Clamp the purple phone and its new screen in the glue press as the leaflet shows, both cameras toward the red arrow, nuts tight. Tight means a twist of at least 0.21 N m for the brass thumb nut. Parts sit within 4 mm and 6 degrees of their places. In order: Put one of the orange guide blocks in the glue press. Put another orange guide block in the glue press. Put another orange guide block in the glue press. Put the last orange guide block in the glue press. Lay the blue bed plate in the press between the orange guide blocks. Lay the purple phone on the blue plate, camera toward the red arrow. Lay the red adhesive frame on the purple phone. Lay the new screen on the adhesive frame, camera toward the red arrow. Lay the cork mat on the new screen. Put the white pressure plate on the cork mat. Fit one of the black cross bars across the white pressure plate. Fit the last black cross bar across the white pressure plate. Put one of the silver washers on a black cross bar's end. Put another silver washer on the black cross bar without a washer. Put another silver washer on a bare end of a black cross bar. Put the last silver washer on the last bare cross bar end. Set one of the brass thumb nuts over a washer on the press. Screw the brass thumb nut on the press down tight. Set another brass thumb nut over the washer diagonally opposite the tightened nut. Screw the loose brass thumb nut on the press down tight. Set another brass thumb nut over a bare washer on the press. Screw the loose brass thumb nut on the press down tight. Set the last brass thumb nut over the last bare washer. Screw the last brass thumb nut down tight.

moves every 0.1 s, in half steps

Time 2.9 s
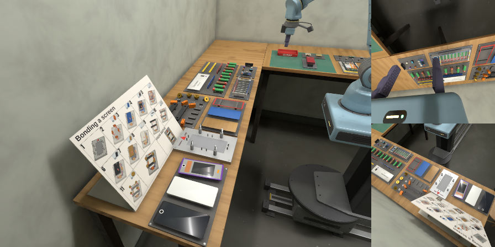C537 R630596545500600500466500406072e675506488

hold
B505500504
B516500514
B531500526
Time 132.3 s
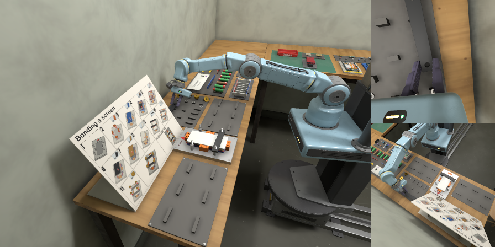C537 R476654494466585459408479533024e573604497

R502476500
R504448499
R514426493
R522424485
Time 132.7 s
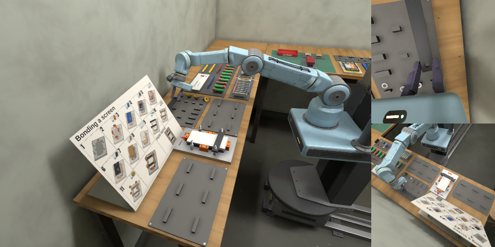C537 R478643493466585459408479533024e575598496

R530438470
R538464456
R545474441
R554476431
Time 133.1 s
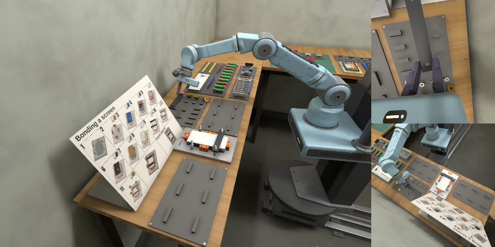C537 R485635485466585459408479533024e582578490

R556480423
R555482419
R551486418
R546490413
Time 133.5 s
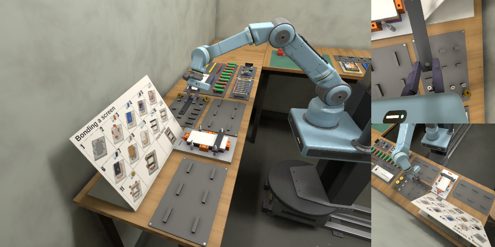C537 R497631467466585459408479533024e593563480

R537496410
R529502406
R525506405498500501500
R523510407
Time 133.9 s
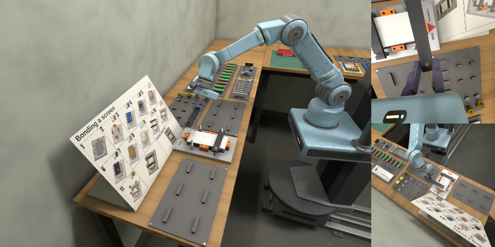C537 R505631444466584459408479533024e598557470

R519522422
R512542453
R502548482
R501534496
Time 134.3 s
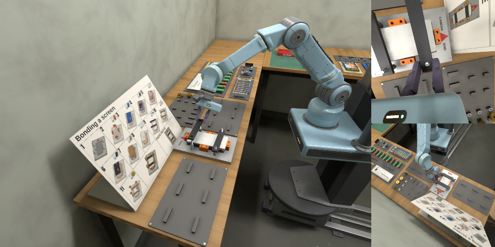C537 R507640434466584459408479533024e598559465

R500516500
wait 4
R500500500
hold
hold
hold
R502502500
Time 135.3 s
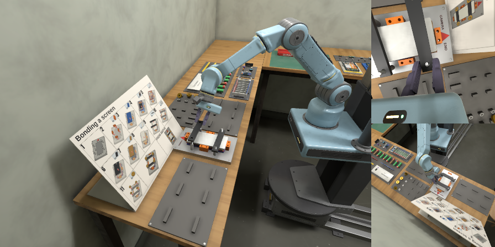C537 R507641435466584459408479533024e597559465

R502502499502500500500
R500502498
R500504498500502498500
R500508502
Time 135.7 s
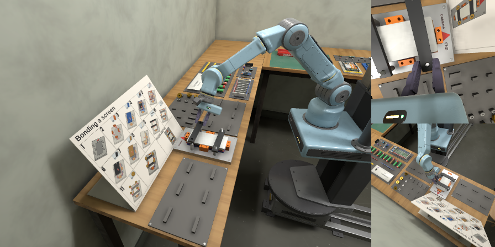C537 R507642434466585460408479534024e597560464

R500510500500500500500
R502510500
R502510500
R500512500
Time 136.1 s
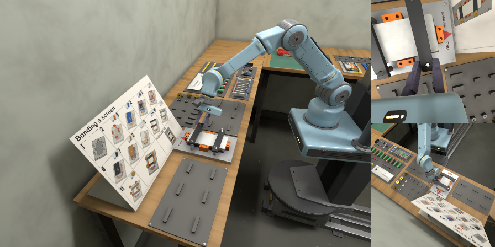C537 R507644434466585460408479534024e596560464

R498512500
R500510500
R500510500
R500510500
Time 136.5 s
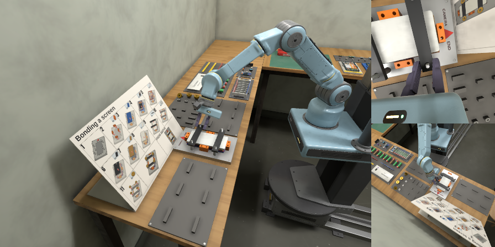C537 R507647434466585460408479534024e595561464

R500508500
hold
hold
R500502500500500500510
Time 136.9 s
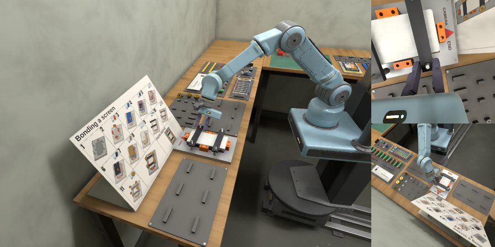C537 R507647434466585460408479534024e595562465

R500500500500500500507
hold
hold
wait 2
R498496501
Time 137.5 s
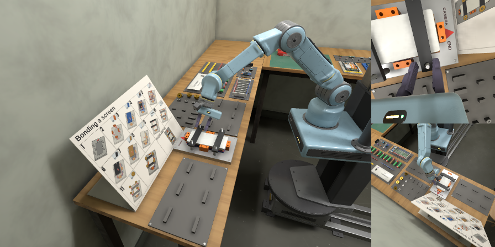C537 R507647434466585460408479534031e595562465

R498472501
R499446504500500500494
R504444526500500498500
R504460557500502494500
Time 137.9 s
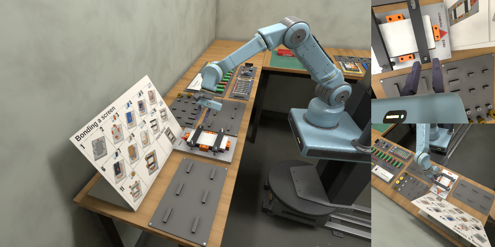C537 R507637439467585460408480534025e598558465

R506478582498504491500
R511492597498504491500
R511504604499504489500
R511510604497504489500
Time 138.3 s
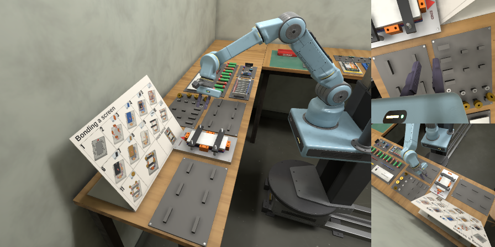C537 R509636460472587459408487537025e599556475

R512516602497504489500
R512520602498504491500
R510526601498504491500
R510530599499504489500
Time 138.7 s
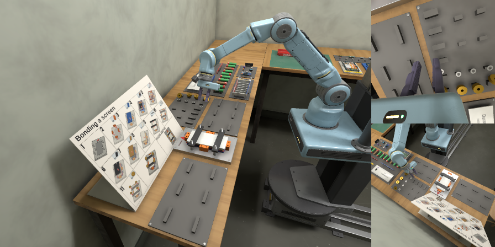C537 R512641483477588458409495540025e597559486

R510536593499504489500
R508538582498504491500
R506528551
R504516517
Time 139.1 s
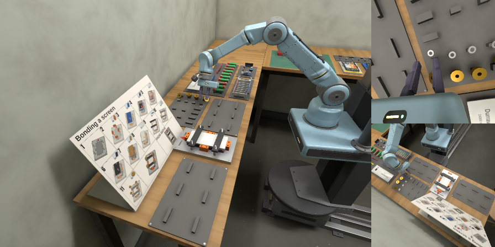C537 R514648497480588458409500542025e593564496

R500506500
hold
hold
hold
hold
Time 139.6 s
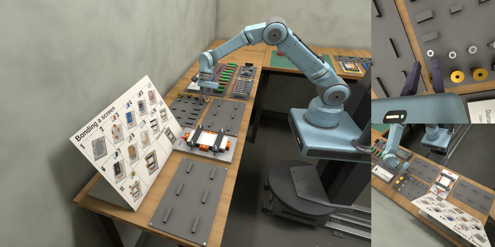C537 R514648497480588458409500542025e593564496

R496516493500500500496
R491532485
R490534483
R493526488e490514506
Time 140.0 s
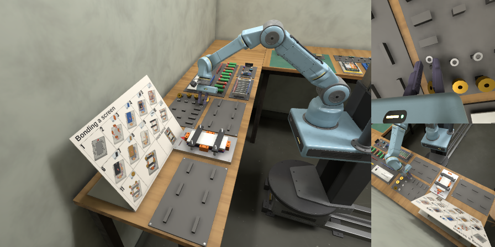C537 R512654494480589458409500542021e591567495

R494520490e492512506
R496518493e492510500
R500510494
R503502497
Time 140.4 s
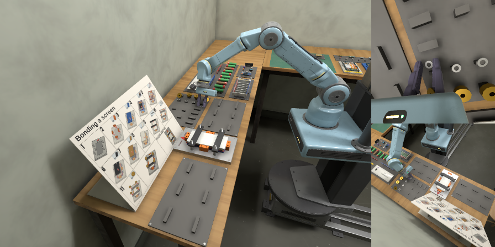C537 R511657493480588458409500542021e589569495

R502502499498500500489
hold
hold
hold
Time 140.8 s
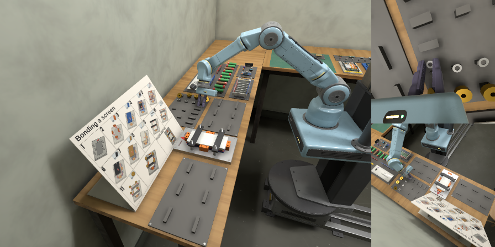C537 R512657493480588457409500542015e590569496

hold
R500502500500500500494
hold
R500502500500500500504
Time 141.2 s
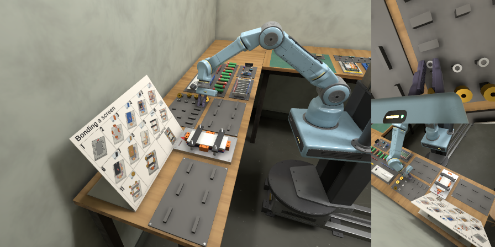C537 R512657493480588457409500542014e590569496

hold
hold
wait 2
R500478500
R499452496
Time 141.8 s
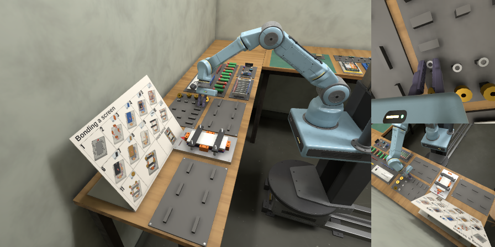C537 R512655493480588457409500542014e590568496

R496440474500498500500
R492446449500496500500
R488460423500494500500
R488472408500492500500
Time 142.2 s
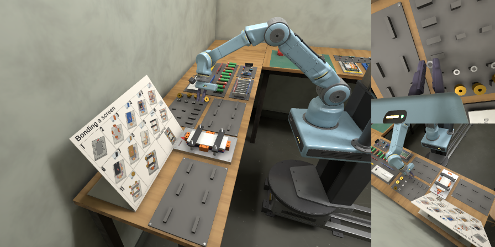C537 R510644483481588457408500540014e593564489

R486480398500490500500
R486480398500490500500
R486484398500490500500
R486486400500492500500
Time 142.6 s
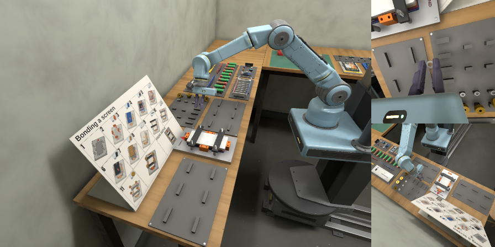C537 R507640463485588456406500533014e591564478

R484488397500492500500
R484490399500490502500
R484494397500490502500
R486496400500492500500
